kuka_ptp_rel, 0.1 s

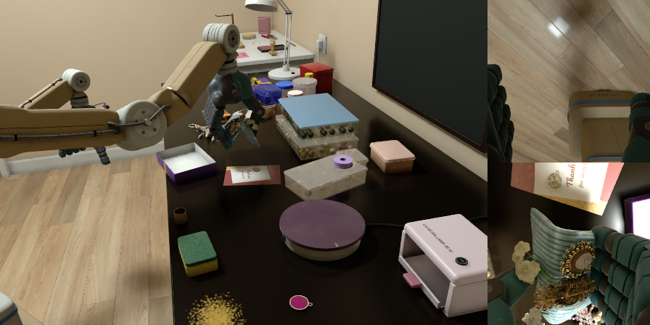R joints 70 33 53 -154 112 42, 729 -378 828, 10 -2 -100, -73 68 -9, 55, tips 0 -44 180, 43 36 183, 14 36 183, -14 36 183, -43 36 183. L joints 54 16 66 18 -117 100, 644 242 664, -10 0 -100, 0 -100 0, 156, tips 0 97 180, 43 -93 183, 14 -93 183, -14 -93 183, -43 -93 183. Torso joints 307. Camera -147 -1031 1282, 72 52 -45, 56 -83 -6

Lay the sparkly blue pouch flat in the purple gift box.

R: PTP_REL {A1 -0.25, A2 0.11, A3 1.00, A4 0.15, A5 0.34, A6 0.15}
R: GRIP(54.3)
